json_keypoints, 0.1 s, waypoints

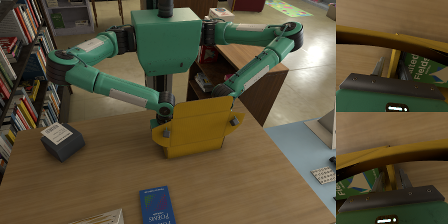R 539 -118 34, 0 -1 -100, 0 -100 1, 41. L 538 119 34, 0 1 -100, 1 -100 -1, 40. Base. Camera 1120 -268 750, -71 20 -67, 25 97 3
{"right": {"points": [538.8, -117.2, 153.7, 539.1, -88.0, 33.4, 539.0, -148.6, 33.9]}, "left": {"points": [537.6, 118.0, 153.9, 538.0, 89.3, 33.6, 537.7, 149.2, 34.2]}, "base": [0.0, 0.0, 0.000]}

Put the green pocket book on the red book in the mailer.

{"right": {"points": [539.0, -120.5, 160.6, 539.0, -88.8, 40.8, 538.9, -151.1, 40.5]}, "left": {"points": [537.6, 121.8, 160.9, 537.5, 90.2, 41.1, 538.1, 151.9, 40.7]}, "base": [-0.3, -0.1, 0.000]}
